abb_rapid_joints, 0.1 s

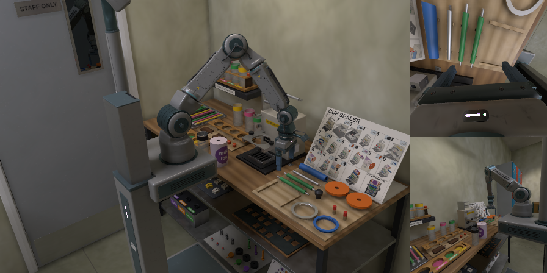R joints 3 45 -35 114 44 36 5, 459 -231 891, -1 1 -100, -95 -31 1, 110. Torso joints 589. Base. Camera -618 -1255 1785, 49 75 -46, 82 -57 -7
MoveAbsJ [2.7,45.4,-34.8,113.5,44.2,35.8,4.6], vmax, fine, tool0;
g_MoveTo 110.0;
Set_torso [589.0];
Set_base [0.0,0.0,0.0];

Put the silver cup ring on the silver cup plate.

MoveAbsJ [12.1,47.9,-31.7,111.3,43.9,34.1,-10.0], vmax, fine, tool0;
